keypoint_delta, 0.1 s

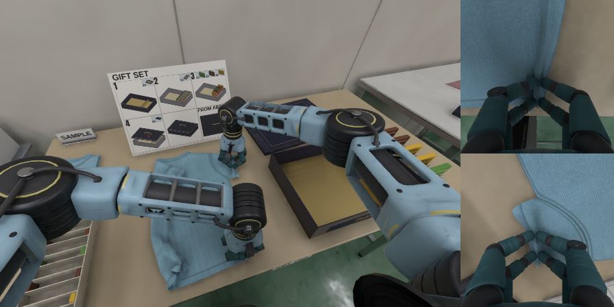R 8 540 474, 0 100 0, -99 0 17, 0, tips 19 -11 128, 19 5 127, -19 8 128, -19 -8 128. L 30 540 172, 0 100 0, 96 0 29, 0, tips 18 11 128, 19 -5 126, -19 -8 127, -19 8 127. Base. Head -17 46. Camera 553, 0 72 69, 100 0 0

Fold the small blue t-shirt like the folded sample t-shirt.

R499497499500501502500501502t500522487i500471477m500466475r500534475 L498501500502500500502500500t500478488i500529480m500533477r500468477 B500500500
